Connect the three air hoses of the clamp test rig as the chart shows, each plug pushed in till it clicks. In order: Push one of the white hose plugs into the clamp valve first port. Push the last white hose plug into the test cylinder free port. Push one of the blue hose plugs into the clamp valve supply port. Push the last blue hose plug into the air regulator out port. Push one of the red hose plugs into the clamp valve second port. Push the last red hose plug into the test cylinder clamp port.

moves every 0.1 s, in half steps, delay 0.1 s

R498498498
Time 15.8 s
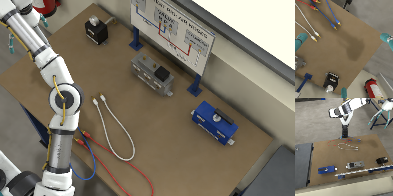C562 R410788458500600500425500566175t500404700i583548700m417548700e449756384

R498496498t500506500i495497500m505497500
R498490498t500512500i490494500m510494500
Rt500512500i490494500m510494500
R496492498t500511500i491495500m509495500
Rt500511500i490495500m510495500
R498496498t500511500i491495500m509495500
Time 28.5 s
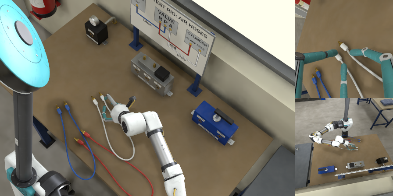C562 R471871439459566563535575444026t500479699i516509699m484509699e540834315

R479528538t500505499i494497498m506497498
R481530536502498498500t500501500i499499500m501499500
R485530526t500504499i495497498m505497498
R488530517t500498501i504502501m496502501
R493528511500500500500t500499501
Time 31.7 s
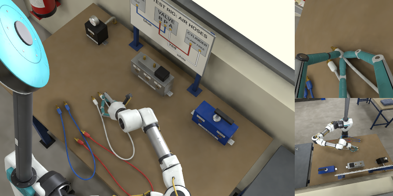C562 R467883447458565563536576446008t500485700i508501699m492501699e540837324

R496472500
R500452498500504500500
R504434497502510500500
R513430490504522500500t500503499i490497496m511496496
R524434483506536503500t500501500i491498497m509497497
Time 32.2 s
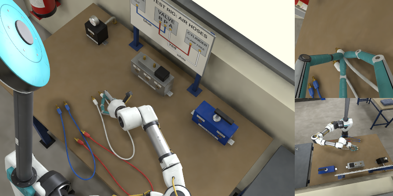C562 R468874447462565566533576444003t500492698i508502699m493502699e540833323

R533440478508550503500e491436444
R539444475510560503500e486432446
R541448475512564501500t500502499i490497496m510496496
R543452475512568501500t500503499m511496496
R545458477512568501500
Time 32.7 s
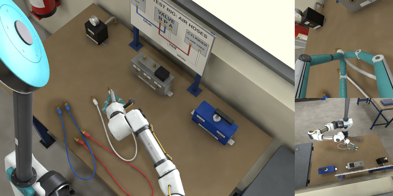C562 R477864443486560579511580441003t500492698i508502699m493502699e538822315

R545468479514568500500
R545484479514568498500e484454532
R545500481514570498500e483456558
R547512482513570496500e480458578
R544520483513570496500e475464602
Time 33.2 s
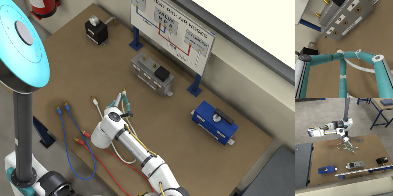C562 R491860439529552580483586451002t500492698i508502699m493502699e534810321

R544524485511568493500e472470611
R546526489511564493500e470482615
R545528497509556493500e473494603
R543534509505542495500
R541536523502528496500
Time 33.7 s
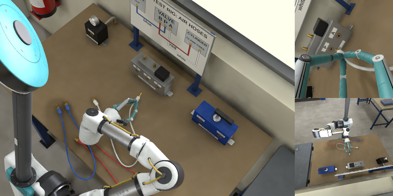C562 R503865436562545565469589468002t500493698i508502699m493502699e528806342

R539536531t500499500i493499498m508498498
R532534532500506498500m507498498
R525526527
R516516518i493499498
hold
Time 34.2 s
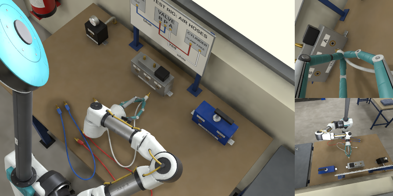C562 R510872442566544561468590470003t500492698i508502699m493502700e529811347

hold
R498498502
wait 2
R498498504500504500500
R501498510500508500500
R504496519502514498500
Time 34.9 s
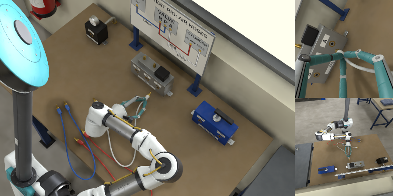C562 R511872443567544560468590471003t500492698i508502699m493502700e529811348

R509496525502518498500e483502542
R511496528502520498500e482504544
R513496526502516498500e484502534
R511496522500510498500
R514496518
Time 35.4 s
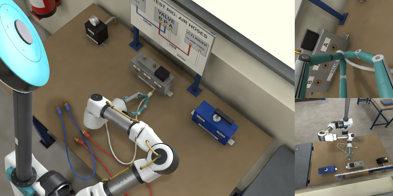C562 R513872447573543553465590475003t500492698i508502699m493502700e526811355

R512498518500502500500
R512500516
R508498513
R505496509
hold
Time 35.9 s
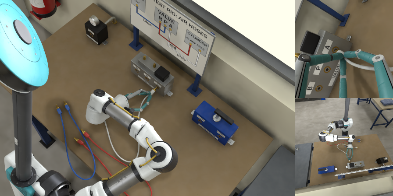C562 R517872450574542552465591476003t500492698i508502699m493502700e525812356

R500498502
hold
hold
hold
hold
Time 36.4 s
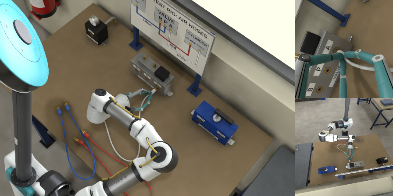C562 R517872451574542552465591476003t500492698i508502699m493502700e525812356

hold
hold
hold
hold
R498498502502500498500t500502500i491498497m509497497
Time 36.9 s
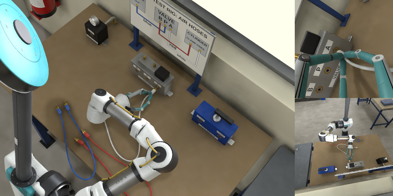C562 R517872451574542552465591476003t500492698i508502699m493502700e525812356

R500498504503498494500t500503499i489497496m511496496
R503502506508494487500
R505504507514490482500
R507506507519488476500
R509506507519488476500
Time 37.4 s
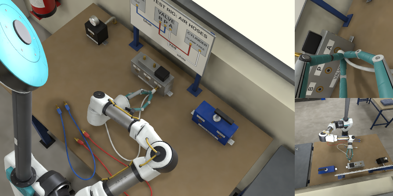C562 R518872452575536555471593479002t500493697i508502699m494502700e525813357

R513504512514490482500
R511500511
R514496516e502504496
R518496520e503498494
R519496523
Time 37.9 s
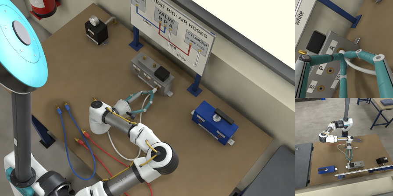C562 R519872453575523562482597485002t500493697i509502698m494502699e526815357

R521496525
R521498525t500501500
hold
hold
hold
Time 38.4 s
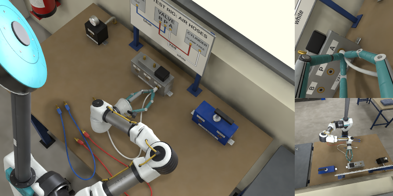C562 R520872454575523562482597485002t500493697i509503697m494502699e526814357

hold
hold
hold
hold
hold
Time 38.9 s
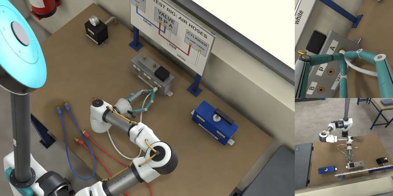C562 R520872454575523562482597485002t500493697i509503697m494502699e526814357

hold
hold
hold
hold
hold
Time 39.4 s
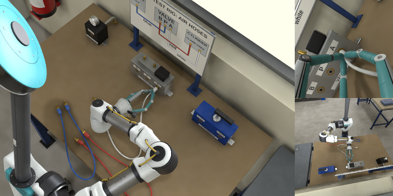C562 R520872454575523562482597485002t500493697i509503697m494502699e526814357

hold
hold
hold
hold
hold
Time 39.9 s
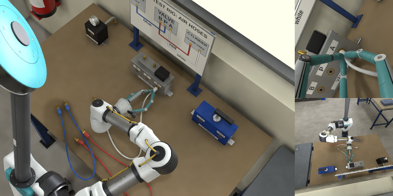C562 R520872454575523562482597485002t500493697i509503697m494502699e526814357

hold
hold
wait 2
R514496514t500500501i490497499m507497497
R513496512t500493501i498502501m499502499
R509498509t500486502i508507502m489507501
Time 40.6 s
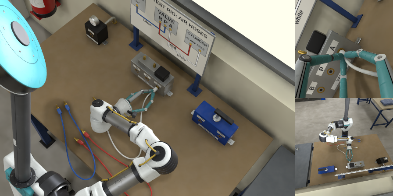C562 R520872454575523562482597485002t500493697i509503697m494502699e526814357

R503498504t500486501i511508502m487509501
R496498500t500492501i513509504m488507501
R485490488498498502500i507504501m495503500
R478470479493494507500i501501500
R479452477486488514500
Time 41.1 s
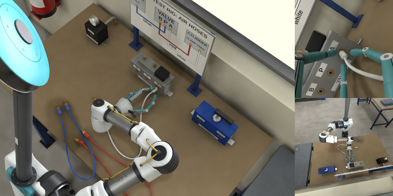C562 R520872454574524562482597485034t500477699i521512700m480512699e526813356

R479434473479482522500e518452405
R473422471475474525500
R461428469475466523500
R452444468477456519500
R438466466482446514500
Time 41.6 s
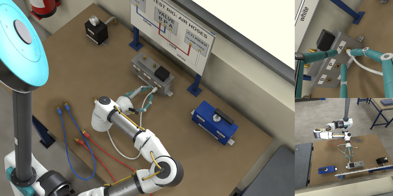C562 R514861449559543568472590467033t500477700i520512699m480511699e530805335

R428482465485438510500
R420494464487432506500e525536380
R419498468489430505500
R417502468489430505500
R417502470489430505500
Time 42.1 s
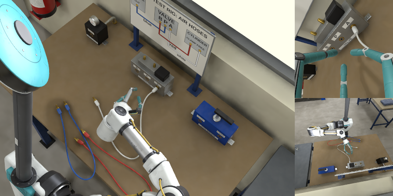C562 R497859443523554581486584447033t500477700i520512699m480511699e534811313

R417502472490430503500
R419500472490430501500
R419502474488430499500e513546475
R418502476490430499500e513548496
R422508478490434499500e513544510
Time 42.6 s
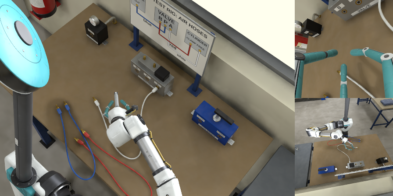C562 R480860437487561579510580440033t500477700i520512699m480511699e536818305

R430516481492442499500
R445534485494456497500
R461548491496470498500
R478550495498482500500
R488542497
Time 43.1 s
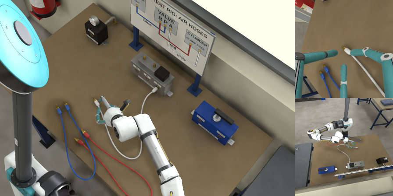C562 R465866432461565565534576444033t500477700i520512699m480511699e539826310

R494526497
hold
hold
hold
hold
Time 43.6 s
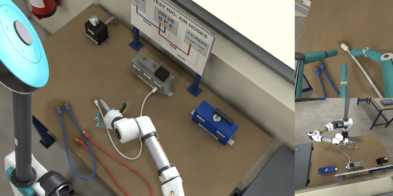C562 R464871432459565563535576445033t500477700i520512699m480511699e539828310

R493502507t500504500i496497500m504498500
R490508515t500504499i495497499m505497499
R484518528500500498500t500502500i499499500m501500500
R481526536t500502500i498499500m502499500
R479532538t500506498i494496498m506496498
R480534534t500502500i498499500m502499500
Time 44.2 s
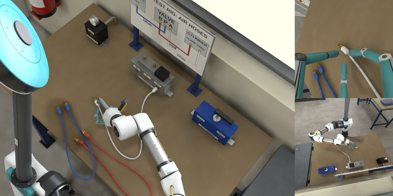C562 R462875437459566563536575445021t500483699i515508699m485508699e539828317

R485532524t500498501i502501501m498501501
R490528515t500499502i501501502m499501502e500508516
R493524507t500504501i497498501m503498501
R494516503t500505500
R496514501t500506500i495497500m505497500
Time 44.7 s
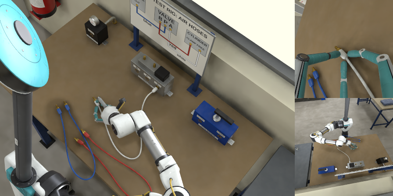C562 R460880441459566563536575445017t500486700i513507700m487507700e539829321

R496512500t500506500i495497500m505497500
R496512500t500506500i495497500m505497500
R496512500t500501499i499499499m506497499
R496514501t500507498i495498498m505498498
Rt500512496i489495496m510495496
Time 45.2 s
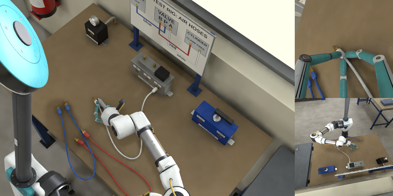C562 R460882440459565564536576446009t500487701i509504699m491503700e539830321

Rm511496496
Rt500513496
hold
hold
R496506501
R496500501
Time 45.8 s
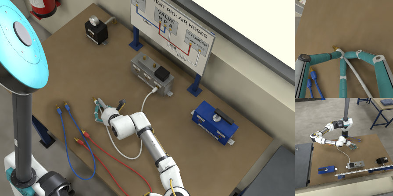C562 R460882440459565564535576446007t500487700i508503699m491503699e539830321

R496482501
R498464500
R511444491500504500500
R531434476502510500500
R562434455504522500500e498490401
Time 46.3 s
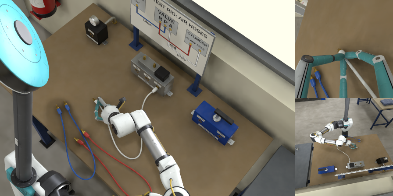C562 R461877440460565564535576445001t500496698i507504700m492503700e539828321

R590442437506530503500e492500366
R612452425508538503500
R623458416508542503500
R625460415508544503500
R627460415508544503500
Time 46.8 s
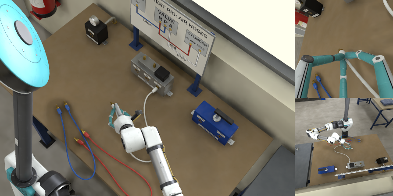C562 R486865425477561576518580442001t500496698i507504700m492503700e536830289

R627464415508544501500
R627464417508544501500
R627472415510544499500
R629480415510544499500
R629496415508544499500
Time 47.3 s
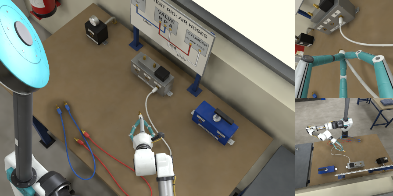C562 R514858408501555584499584445001t500496698i507504700m492503700e525840263

R631506415508546499500
R631514417508546497500
R631518417508546497500
R629518417509546495500
R629520417509546495500
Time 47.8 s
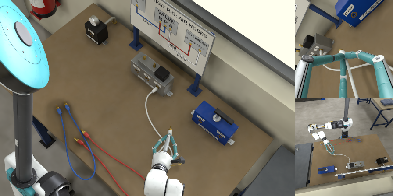C562 R544861391529549582484587454001t500496698i507504700m492503700e512848247

R627520421509544495500t500503499i492496497m508497497
R621520430507542495500t500501500i494497498m506498498
R606524455504534497500
R589528483504524497500
R567534510502514498500
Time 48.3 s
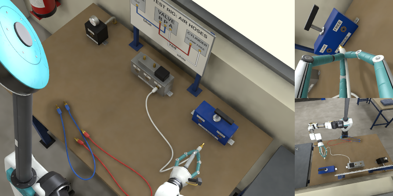C562 R568865379550545574475589463002t500495698i508503700m492503700e505850241

R551536528
R535530530
R521522527
R510510515
hold
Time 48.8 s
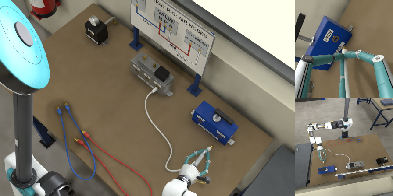C562 R578872383553544573474590465002t500495698i508503700m492503700e511847246

hold
hold
R494494497
R493490495t500497500i498500498m502501498
R487482490t500488501i506505499m494505499
R482476486t500483501i511508500m489508500
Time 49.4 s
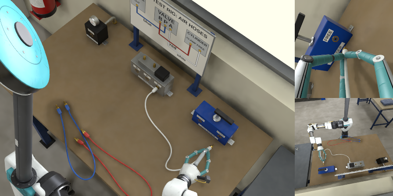C562 R578871383553544572474590464007t500490699i509505699m491504699e511848246

R476470479498502502500t500487501i511507501m489508501
R471464472493504505500
R464460463487506510500t500498500m498501500
R457456458480510516500
R453456456475512519500
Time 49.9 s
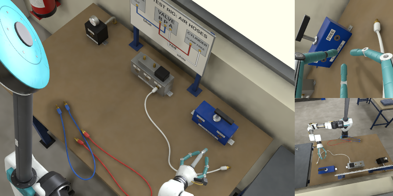C562 R572865376553551568469586460033t500477700i520512700m480511700e508848244

R455458458475512519500
R462466465478510515500
R471474472484506512500
R482484484
R489492493496502503500
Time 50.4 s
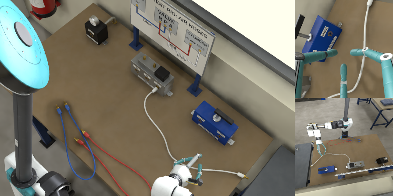C562 R565860369551564557457577452033t500477700i520512700m480511700e511846246

R494494497498502502500
hold
hold
hold
hold
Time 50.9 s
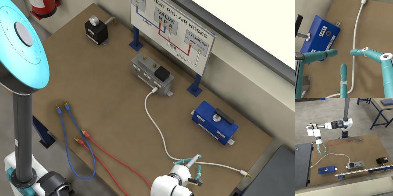C562 R565860368551565556456576451033t500477700i520512700m480511700e512846247

hold
hold
hold
hold
hold
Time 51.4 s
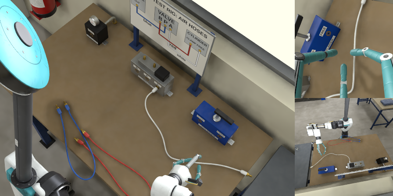C562 R565860368551565556456576451033t500477700i520512700m480511700e512845247

hold
hold
hold
hold
hold
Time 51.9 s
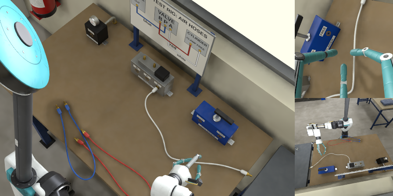C562 R565860368551565556456576451033t500477700i520512700m480511700e512845247

hold
hold
hold
hold
hold
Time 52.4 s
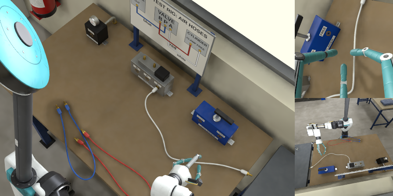C562 R565860368551565556456576451033t500477700i520512700m480511700e512845247

hold
hold
hold
hold
hold
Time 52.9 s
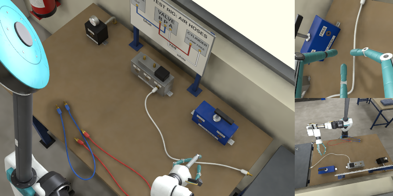C562 R565860368551565556456576451033t500477700i520512700m480511700e512845247

hold
hold
hold
hold
hold
